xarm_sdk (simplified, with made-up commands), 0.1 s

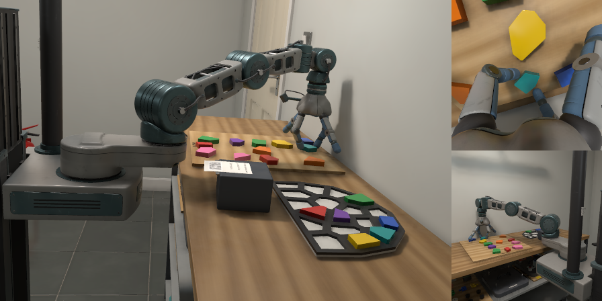R 688 271 34, 0 0 -100, 94 35 0, 44, tips 0 -31 158, 124 0 138, 0 31 157, -124 0 138. Base. Camera 187 -1038 359, 17 95 -26, 98 -15 9
arm.set_servo_cartesian([687.9, 270.9, 34.0, -179.9, 0.0, 110.7])
arm.set_gripper_position(231)
arm.move_thumb(0.0, -31.2, 157.8)
arm.move_index(124.2, 0.0, 137.9)
arm.move_middle(0.0, 31.3, 157.5)
arm.move_ring(-123.8, 0.0, 138.4)
base.move(0.0, 0.0, 0.0)

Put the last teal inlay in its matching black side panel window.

arm.set_servo_cartesian([688.2, 270.6, 34.0, -179.9, 0.0, 110.7])
arm.set_gripper_position(177)
arm.move_thumb(0.0, -25.2, 157.8)
arm.move_index(123.7, 0.0, 138.2)
arm.move_middle(0.0, 26.3, 157.5)
arm.move_ring(-123.5, 0.0, 138.9)
base.move(0.1, 0.0, 0.0)
